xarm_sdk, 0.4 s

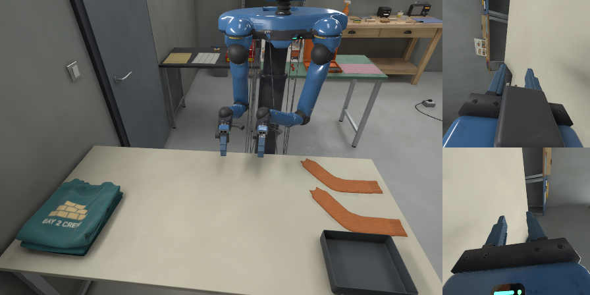R 494 -264 163, 91 2 -41, 41 1 91, 42. L 491 -82 163, 91 -5 -41, -41 2 -91, 43. Base. Camera 1406 -160 907, -78 -10 -62, -10 99 -3
right.set_servo_cartesian([493.5, -263.5, 162.8, 114.0, 0.0, 91.1])
right.set_gripper_position(382)
left.set_servo_cartesian([491.3, -81.7, 162.9, -114.2, -0.1, -93.0])
left.set_gripper_position(386)
base.move(0.0, 0.0, 0.0)

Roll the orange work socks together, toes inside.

right.set_servo_cartesian([493.7, -264.3, 162.4, 114.0, 0.0, 91.1])
left.set_servo_cartesian([491.4, -82.5, 162.7, -114.1, 0.0, -92.9])
base.move(-15.0, 90.9, 0.2)
